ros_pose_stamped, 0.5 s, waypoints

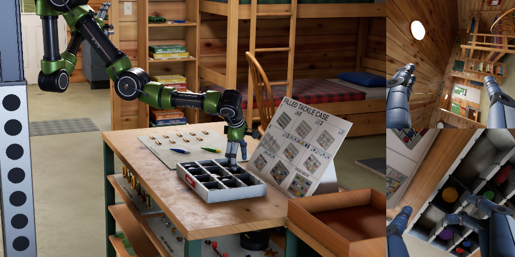R 590 -524 67, -1 -2 -100, -73 -68 2, 79, tips 0 -81 140, 12 36 146, -12 -4 123. L 410 586 478, 64 71 29, 19 22 -96, 126, tips 0 75 145, 12 -74 147, -12 -74 147. Base. Camera -249 -2288 718, 35 90 -26, 93 -36 1
right_pose: {position: {x: 0.5898, y: -0.5238, z: 0.0667}, orientation: {x: 0.916, y: -0.401, z: 0.000, w: 0.013}}
right_gripper: {position: 0.0795}
right_thumb: {thumb_x: 0.0000, thumb_y: -0.0806, thumb_z: 0.1398}
right_index: {index_x: 0.0115, index_y: 0.0355, index_z: 0.1464}
right_middle: {middle_x: -0.0115, middle_y: -0.0035, middle_z: 0.1232}
left_pose: {position: {x: 0.4097, y: 0.5859, z: 0.4784}, orientation: {x: -0.555, y: 0.214, z: -0.288, w: 0.751}}
left_gripper: {position: 0.1261}
left_thumb: {thumb_x: 0.0000, thumb_y: 0.0752, thumb_z: 0.1454}
left_index: {index_x: 0.0115, index_y: -0.0740, index_z: 0.1466}
left_middle: {middle_x: -0.0115, middle_y: -0.0740, middle_z: 0.1466}
base: {forward: 0.0000, left: 0.0000, turn_left: 0.000}

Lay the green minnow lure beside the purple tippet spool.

right_pose: {position: {x: 0.5897, y: -0.5238, z: 0.0667}, orientation: {x: 0.916, y: -0.401, z: 0.000, w: 0.013}}
right_gripper: {position: 0.1017}
right_thumb: {thumb_x: 0.0000, thumb_y: -0.0932, thumb_z: 0.1351}
right_index: {index_x: 0.0115, index_y: 0.0357, index_z: 0.1464}
right_middle: {middle_x: -0.0115, middle_y: 0.0180, middle_z: 0.1359}
left_pose: {position: {x: 0.4097, y: 0.5860, z: 0.4783}, orientation: {x: -0.555, y: 0.215, z: -0.287, w: 0.751}}
left_index: {index_x: 0.0115, index_y: -0.0741, index_z: 0.1465}
left_middle: {middle_x: -0.0115, middle_y: -0.0741, middle_z: 0.1465}
base: {forward: 0.0000, left: 0.0001, turn_left: 0.001}
